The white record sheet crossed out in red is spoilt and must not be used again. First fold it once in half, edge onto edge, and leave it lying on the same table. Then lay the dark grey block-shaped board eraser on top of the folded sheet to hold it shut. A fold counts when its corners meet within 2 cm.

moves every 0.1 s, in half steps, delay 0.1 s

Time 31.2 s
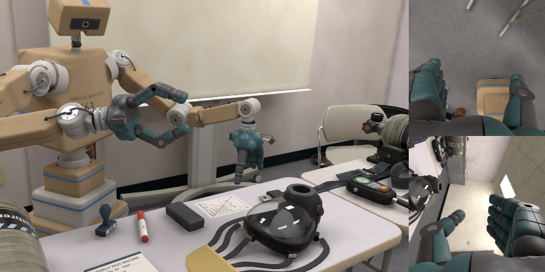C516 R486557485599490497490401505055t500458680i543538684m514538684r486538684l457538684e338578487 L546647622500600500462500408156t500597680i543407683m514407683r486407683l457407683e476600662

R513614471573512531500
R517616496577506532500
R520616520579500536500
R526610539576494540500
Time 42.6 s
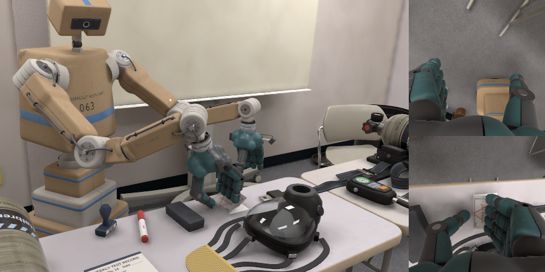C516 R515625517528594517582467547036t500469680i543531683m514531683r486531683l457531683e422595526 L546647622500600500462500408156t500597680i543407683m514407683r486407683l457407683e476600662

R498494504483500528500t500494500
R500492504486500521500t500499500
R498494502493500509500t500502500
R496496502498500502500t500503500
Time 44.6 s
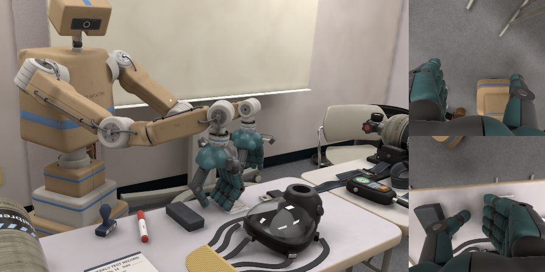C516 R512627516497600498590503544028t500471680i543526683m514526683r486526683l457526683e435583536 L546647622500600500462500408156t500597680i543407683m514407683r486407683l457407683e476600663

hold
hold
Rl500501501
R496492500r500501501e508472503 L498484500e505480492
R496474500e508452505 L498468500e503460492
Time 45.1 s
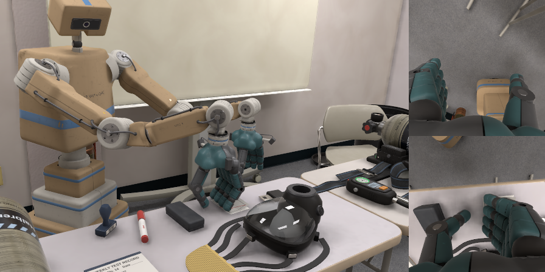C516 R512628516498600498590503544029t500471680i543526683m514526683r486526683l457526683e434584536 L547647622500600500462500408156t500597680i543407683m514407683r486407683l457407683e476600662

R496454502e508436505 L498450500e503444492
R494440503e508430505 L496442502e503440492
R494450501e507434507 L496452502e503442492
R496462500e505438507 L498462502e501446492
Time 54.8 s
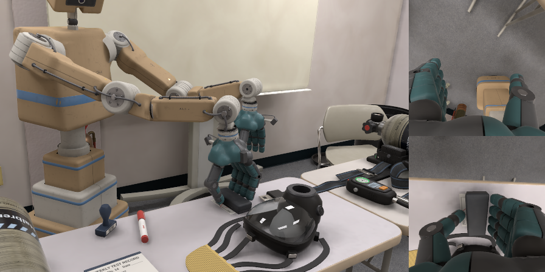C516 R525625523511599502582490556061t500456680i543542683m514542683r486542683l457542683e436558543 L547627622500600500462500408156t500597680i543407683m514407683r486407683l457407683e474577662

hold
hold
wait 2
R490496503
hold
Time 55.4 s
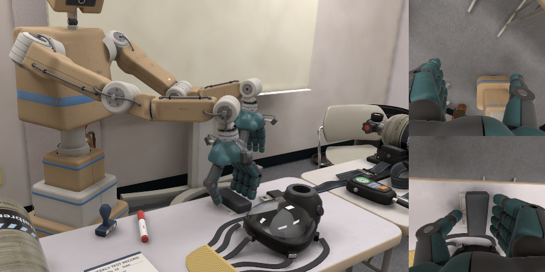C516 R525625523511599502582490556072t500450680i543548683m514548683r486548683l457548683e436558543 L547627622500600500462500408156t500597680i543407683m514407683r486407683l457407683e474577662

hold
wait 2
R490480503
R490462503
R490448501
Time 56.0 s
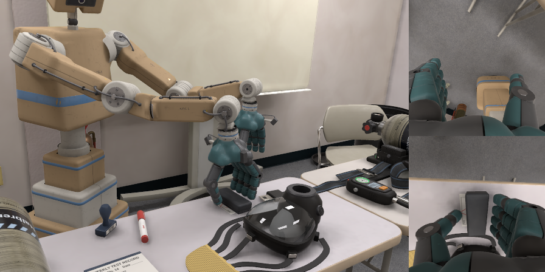C516 R525624523511599502582490556072t500450680i543548683m514548683r486548683l457548683e436558543 L547627622500600500462500408156t500597680i543407683m514407683r486407683l457407683e474577662

R488442503
R483430508
R479424512
R472428517
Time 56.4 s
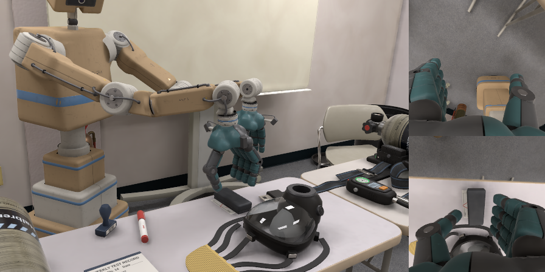C516 R524612523511599502582490556072t500450680i543548683m514548683r486548683l457548683e435559541 L547627622500600500462500408156t500597680i543407683m514407683r486407683l457407683e474577662

R468440521
R468458521
R474470518
R483486510
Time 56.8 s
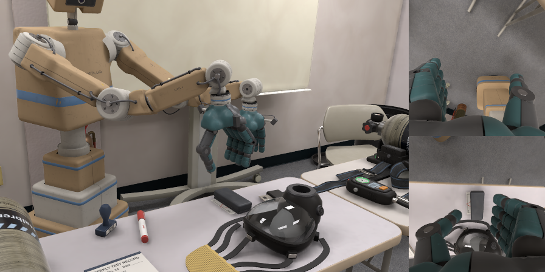C516 R518599527512599501582489556072t500450680i543548683m514548683r486548683l457548683e433563540 L547627622500600500462500408156t500597680i543407683m514407683r486407683l457407683e474577662

hold
R496498502
R496496502500498500500
hold
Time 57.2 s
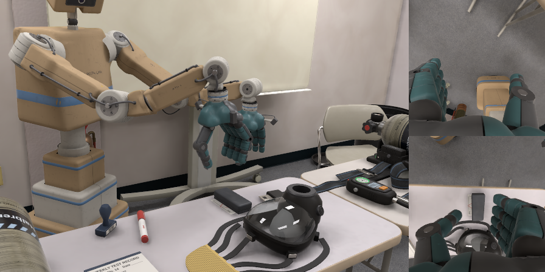C516 R517598528511599502582490556072t500450680i543548683m514548683r486548683l457548683e433564540 L547627622500600500462500408156t500597680i543407683m514407683r486407683l457407683e474577662

hold
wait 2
R498496502
R500496502
hold
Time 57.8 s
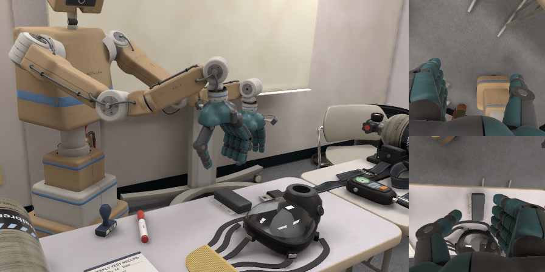C516 R517597528511599502582490556072t500450680i543548683m514548683r486548683l457548683e433564540 L547627622500600500462500408156t500597680i543407683m514407683r486407683l457407683e474577662

hold
hold
hold
hold
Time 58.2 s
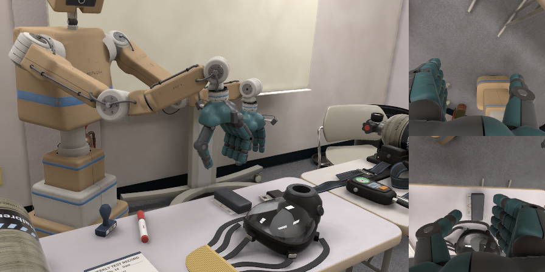C516 R517597528511599502582490556072t500450680i543548683m514548683r486548683l457548683e433563541 L547627622500600500462500408156t500597680i543407683m514407683r486407683l457407683e474577662

hold
hold
hold
hold
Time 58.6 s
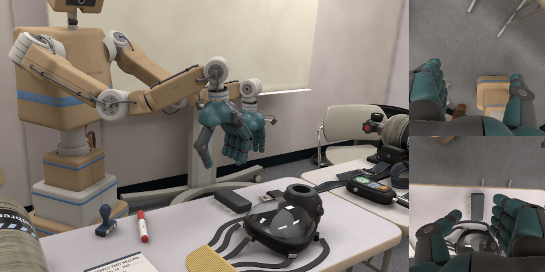C516 R517597528511599502582490556072t500450680i543548683m514548683r486548683l457548683e433564541 L547627622500600500462500408156t500597680i543407683m514407683r486407683l457407683e474577662

done
